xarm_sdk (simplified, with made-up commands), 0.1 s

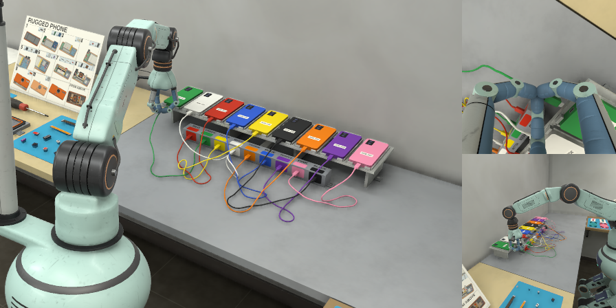R 567 225 84, -14 1 -99, 98 -10 -14, 1, tips 0 -11 131, 7 1 133, -8 2 133. Base. Camera -874 -842 1019, 74 41 -53, 48 -87 0
arm.set_servo_cartesian([566.6, 224.9, 83.6, -171.7, 0.0, 84.2])
arm.set_gripper_position(8)
arm.move_thumb(0.0, -11.2, 131.2)
arm.move_index(6.6, 1.2, 133.0)
arm.move_middle(-7.9, 1.7, 132.9)
base.move(0.0, 0.0, 0.0)

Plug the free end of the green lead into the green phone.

arm.set_servo_cartesian([566.9, 224.9, 83.7, -172.1, -0.2, 84.2])
arm.set_gripper_position(0)
arm.move_thumb(0.0, -10.4, 131.0)
arm.move_index(-0.3, -0.5, 128.8)
arm.move_middle(-0.9, 1.0, 128.7)
base.move(0.2, 0.0, 0.0)
